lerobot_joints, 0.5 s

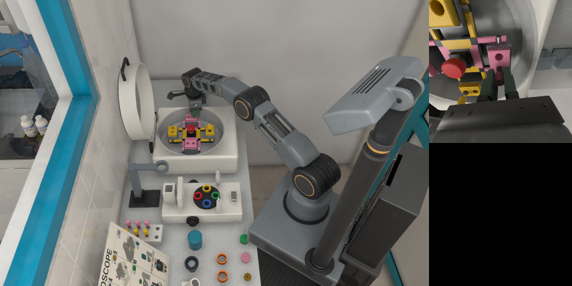R joints 16 65 47 0 68 -59, 662 -171 144, 1 -1 -100, 68 -73 1, 15. Torso joints 557. Base. Camera -54 728 1228, 38 -55 -75, -83 -56 0
{"j1.pos": 15.8, "j2.pos": 64.8, "j3.pos": 46.6, "j4.pos": -0.4, "j5.pos": 68.1, "j6.pos": -58.7, "grip.pos": 16, "t1.pos": 556.8, "forward.pos": 0.0, "left.pos": 0.0, "turn_left.pos": 0.0}

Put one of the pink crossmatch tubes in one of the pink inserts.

{"j1.pos": 15.8, "j2.pos": 64.8, "j3.pos": 46.7, "j4.pos": -0.4, "j5.pos": 68.1, "j6.pos": -58.7, "grip.pos": 27, "t1.pos": 556.8, "forward.pos": -0.1, "left.pos": 0.0, "turn_left.pos": 0.0}
